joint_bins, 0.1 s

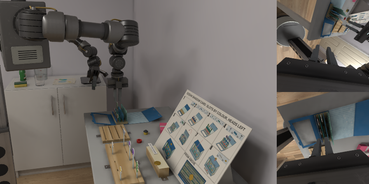R joints 86 6 -112 89 -68 -4 96, 492 -58 124, 0 0 -100, 98 -22 0, 13. L joints 77 45 -116 90 -29 42 -44, 444 191 140, -30 -77 -56, 4 -60 80, 24. Torso joints 874. Base. Camera -68 -1323 602, 46 84 -30, 88 -48 1

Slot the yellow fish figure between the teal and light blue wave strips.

131 139 123 144 131 124 131 30 128 128 128 128 128 128 128 56 128 128 128 128
